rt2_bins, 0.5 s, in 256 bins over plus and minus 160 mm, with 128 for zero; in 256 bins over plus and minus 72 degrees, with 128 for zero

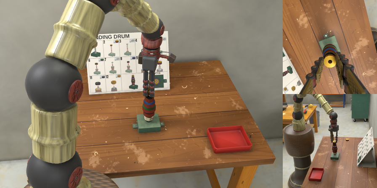R 585 -174 1015, 0 0 -100, -100 7 0, 31. Camera -368 -258 1783, 76 10 -64, 13 -99 1

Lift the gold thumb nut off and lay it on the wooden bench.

0 128 128 129 128 128 227 213
